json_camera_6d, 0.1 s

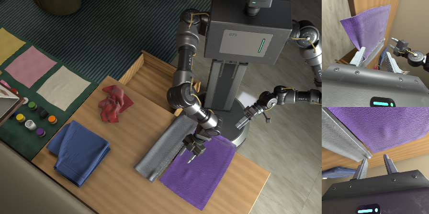R 126 262 1612, -44 73 52, 67 65 -35, 46. L 423 103 1679, -71 68 17, -38 -17 -91, 57. Base. Camera 2482, -3 -45 -89
{"right": {"position": [0.126, 0.262, 1.612], "rotation": [0.596, -0.197, 0.778, 0.673, 0.651, -0.350], "gripper": 0.046}, "left": {"position": [0.423, 0.103, 1.679], "rotation": [0.591, 0.710, -0.382, -0.379, -0.173, -0.909], "gripper": 0.057}, "base": [0.000, 0.000, 0.000]}

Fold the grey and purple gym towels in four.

{"right": {"position": [0.125, 0.261, 1.612], "rotation": [0.596, -0.197, 0.778, 0.674, 0.650, -0.351], "gripper": 0.046}, "left": {"position": [0.422, 0.103, 1.679], "rotation": [0.591, 0.710, -0.383, -0.380, -0.173, -0.909], "gripper": 0.057}, "base": [0.000, 0.000, 0.032]}
